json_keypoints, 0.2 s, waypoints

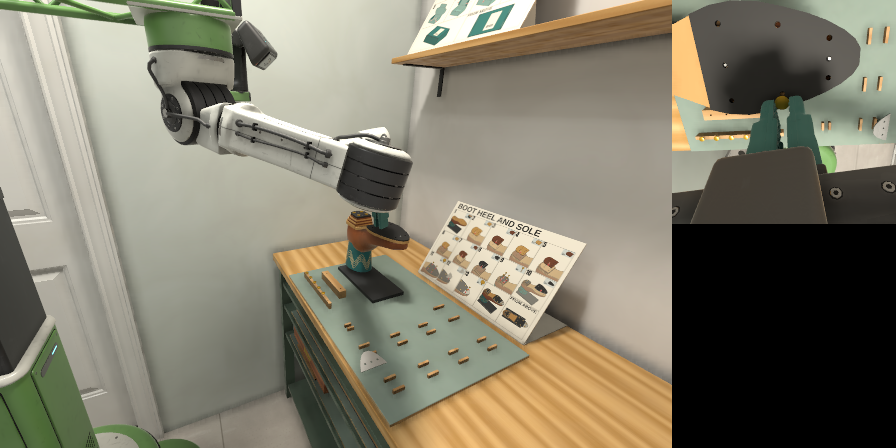R 771 -4 1070, 19 2 -98, 11 -99 0, 11. Base. Camera 286 -680 1365, 42 84 -35, 90 -44 2
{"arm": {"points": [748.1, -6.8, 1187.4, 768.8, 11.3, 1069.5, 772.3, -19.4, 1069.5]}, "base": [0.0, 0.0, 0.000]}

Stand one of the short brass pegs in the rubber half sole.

{"arm": {"points": [751.4, -6.0, 1184.6, 769.5, 9.6, 1066.2, 772.6, -17.7, 1066.2]}, "base": [0.1, 0.0, 0.000]}
